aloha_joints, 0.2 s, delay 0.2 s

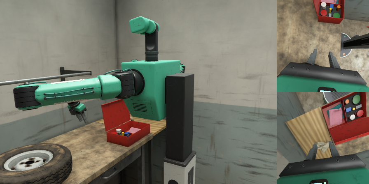R joints 87 81 -77 110 -87 99 -141, 481 -478 369, 0 -1 -100, 18 98 -1, 41. L joints 86 56 -97 124 -86 60 -31, 458 158 252, -3 -43 -90, -100 8 -1, 41. Torso joints 834. Base. Camera -535 1065 656, 53 -83 -17, -84 -54 -2
[1.493, 0.985, -1.693, 2.156, -1.495, 1.052, -0.538, 0.37, 1.518, 1.415, -1.349, 1.918, -1.523, 1.737, -2.455, 0.37, 0.834, 0.000, 0.000, 0.000]

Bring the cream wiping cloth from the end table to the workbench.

[1.492, 1.000, -1.693, 2.165, -1.494, 1.049, -0.546, 0.37, 1.523, 1.415, -1.345, 1.933, -1.521, 1.743, -2.439, 0.37, 0.834, 0.027, -0.058, 0.001]
